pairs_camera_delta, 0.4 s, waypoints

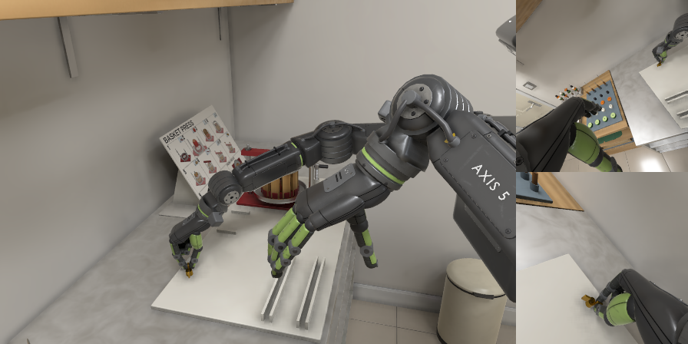R -172 228 1007, 4 92 39, -100 5 -3, 0, tips 15 40 124, 17 54 125, 6 43 71, -10 40 63, -21 40 56. L 86 112 524, 4 92 39, 100 0 -10, 96, tips 15 12 123, 21 -106 124, 4 -106 125, -13 -107 122, -28 -104 102. Base. Camera 626, -4 -92 -39

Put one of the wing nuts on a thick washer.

R: position x=+8 y=-49 z=+11 rotation rx=+0.2 ry=+3.9 rz=+1.6 grip=+1 thumb thumb_x=+1 thumb_y=+12 thumb_z=-4 index index_x=+2 index_y=-12 index_z=-5 middle middle_x=+0 middle_y=+0 middle_z=-5 ring ring_x=+0 ring_y=+0 ring_z=-4 little little_x=+0 little_y=+0 little_z=-3 | L: position x=+0 y=+0 z=+0 rotation rx=-0.1 ry=+0.0 rz=+0.0 | base forward=+0 left=+0 turn_left=+0.0
